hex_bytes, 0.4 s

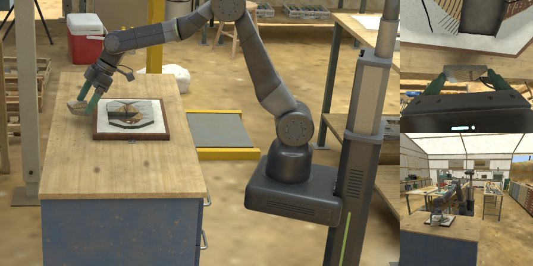R -314 795 1960, -46 87 -18, 37 0 -93, 98. Base. Camera 1770, 3 41 91, 100 -6 0

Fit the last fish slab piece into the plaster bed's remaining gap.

8B68466D86468374B6358800800800
